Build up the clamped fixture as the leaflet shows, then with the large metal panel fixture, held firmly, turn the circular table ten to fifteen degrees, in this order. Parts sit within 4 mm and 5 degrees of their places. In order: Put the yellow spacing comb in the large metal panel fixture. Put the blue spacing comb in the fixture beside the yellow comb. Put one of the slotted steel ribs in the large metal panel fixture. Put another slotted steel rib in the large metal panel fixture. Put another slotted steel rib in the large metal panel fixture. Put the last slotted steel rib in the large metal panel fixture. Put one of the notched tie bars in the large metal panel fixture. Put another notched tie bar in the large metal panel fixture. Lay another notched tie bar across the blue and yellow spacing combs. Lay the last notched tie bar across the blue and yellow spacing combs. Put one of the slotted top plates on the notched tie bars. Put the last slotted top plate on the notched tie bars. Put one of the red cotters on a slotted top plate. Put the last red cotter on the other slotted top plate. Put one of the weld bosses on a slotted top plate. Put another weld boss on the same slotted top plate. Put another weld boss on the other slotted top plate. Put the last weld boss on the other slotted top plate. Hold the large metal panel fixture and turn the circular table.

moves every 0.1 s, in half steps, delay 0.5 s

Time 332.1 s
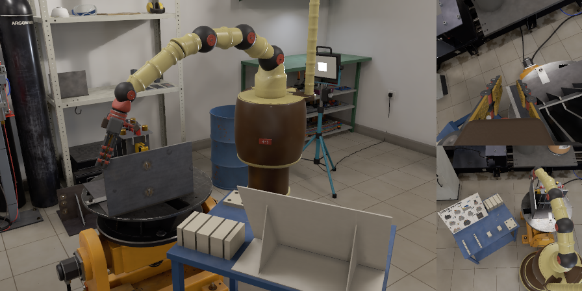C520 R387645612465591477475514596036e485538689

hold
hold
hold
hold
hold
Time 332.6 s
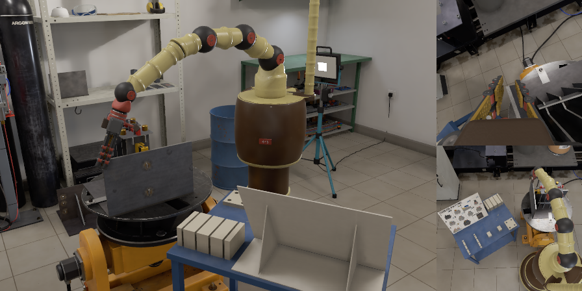C520 R387645611465591477475514596025e485538689

hold
hold
R506496501
R511496497498498499500
R516496493
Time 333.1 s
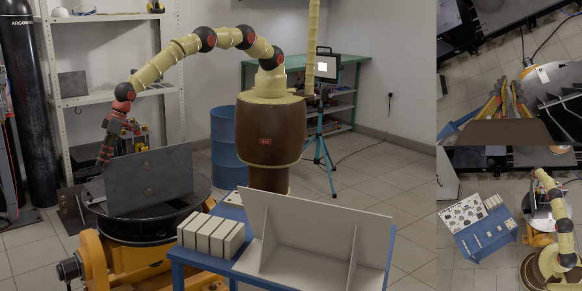C520 R387645611465591478475514596010e485538689

R521496492498496499500
R525496489498496499500
R529496487
R530496485498498496500
R533496485
R535496484496498495500
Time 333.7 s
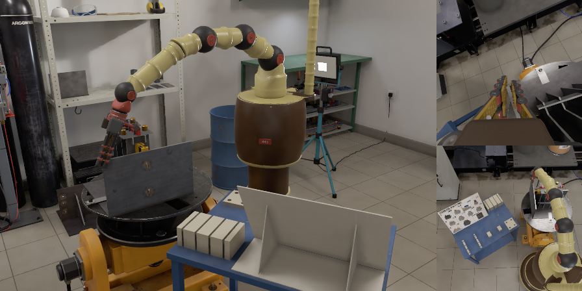C520 R387645611465591478474513596009e485538689

R538496483496496495500
R542496481
R547496479497496493500
R553496478496494491500
R558496477496492491500
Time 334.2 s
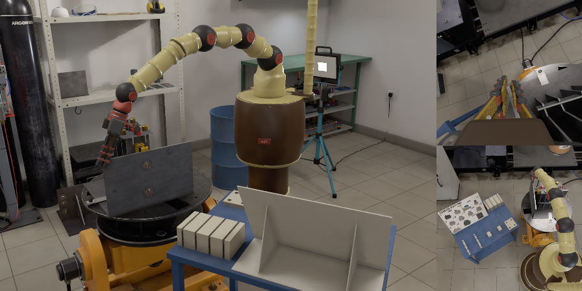C520 R387645611464591478472512595009e486536689

R561496476496492491500
R563496477496494491500
R560496478496494491500
R557496478496494491500
R556496480496494491500
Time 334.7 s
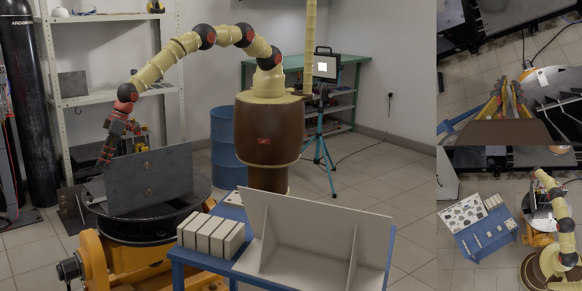C520 R387645611463590477468511594009e487535689

R553496481496494491500
R555496482498494492500
R556496480498494492500
R558496481497494489500
R560496482497494489500
